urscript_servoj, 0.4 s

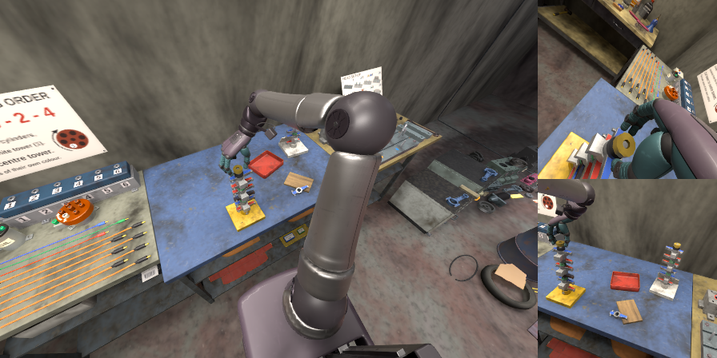R joints 31 30 38 85 19 77 -103, 504 71 1155, 0 0 -100, -19 98 0, 42, tips 15 18 124, 24 75 125, 6 75 126, -10 40 66, -22 39 59. Torso joints 755. Base. Head -19 48. Camera 17 127 1638, 63 -22 -75, -33 -94 0
servoj([0.5354, 0.5241, 0.6554, 1.4755, 0.3372, 1.3386, -1.7906])
rq_move(145)
set_thumb([0.015, 0.018, 0.124])
set_index([0.024, 0.075, 0.125])
set_middle([0.006, 0.075, 0.126])
set_ring([-0.010, 0.040, 0.066])
set_little([-0.022, 0.039, 0.059])
set_torso([0.755])
set_base([0.000, 0.000, 0.0000])
set_head([-0.3399, 0.8428])

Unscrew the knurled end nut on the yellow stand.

servoj([0.5657, 0.2556, 0.5648, 1.7899, 0.5498, 0.8469, -1.3243])
rq_move(153)
set_thumb([0.015, 0.021, 0.124])
set_index([0.024, 0.072, 0.125])
set_middle([0.006, 0.072, 0.126])
set_little([-0.021, 0.039, 0.059])
set_head([-0.3382, 0.8429])
